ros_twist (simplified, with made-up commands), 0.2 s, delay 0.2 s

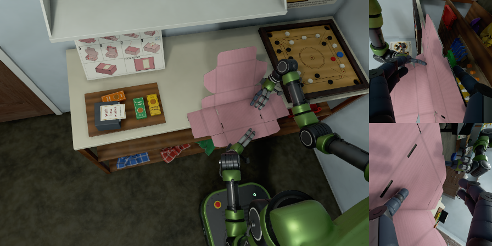R 582 -75 820, -56 64 -53, -53 21 82, 95, tips 0 -52 147, 12 60 146, -12 60 146. L 433 20 789, 57 -79 -24, -7 25 -97, 87, tips 0 52 146, 12 -52 146, -12 -51 146. Base. Camera 166 510 1900, 34 -17 -93, -24 -97 9

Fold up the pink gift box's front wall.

right_twist: {linear: {x: 0.000, y: 0.000, z: 0.000}, angular: {x: 0.00, y: 0.00, z: 0.00}}
right_gripper: {position: 0.116}
right_thumb: {thumb_x: 0.000, thumb_y: -0.018, thumb_z: -0.006}
right_index: {index_x: 0.000, index_y: 0.000, index_z: 0.000}
right_middle: {middle_x: 0.000, middle_y: 0.000, middle_z: 0.000}
left_twist: {linear: {x: -0.018, y: -0.002, z: 0.074}, angular: {x: 0.03, y: -0.07, z: -0.09}}
left_gripper: {position: 0.087}
left_thumb: {thumb_x: 0.000, thumb_y: 0.000, thumb_z: 0.000}
left_index: {index_x: 0.000, index_y: 0.000, index_z: 0.000}
left_middle: {middle_x: 0.000, middle_y: 0.000, middle_z: 0.000}
cmd_vel: {linear: {x: 0.000, y: 0.000}, angular: {z: 0.00}}
